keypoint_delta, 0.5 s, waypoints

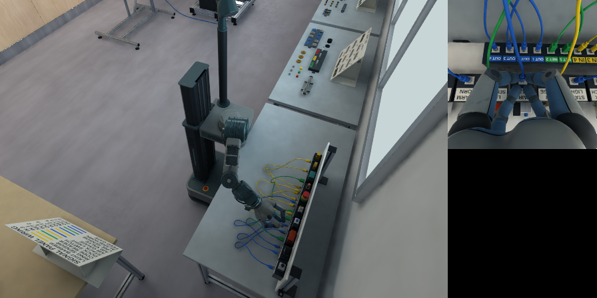R 253 1217 463, 70 64 -31, 70 -54 47, 16, tips 0 -20 157, 20 0 158, 0 15 155, -16 0 155. Base. Camera 1385, -1 81 59, 100 1 0

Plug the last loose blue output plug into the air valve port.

R508503500503498503497503498t500503499i495498498m500501500r499500500 B500500500
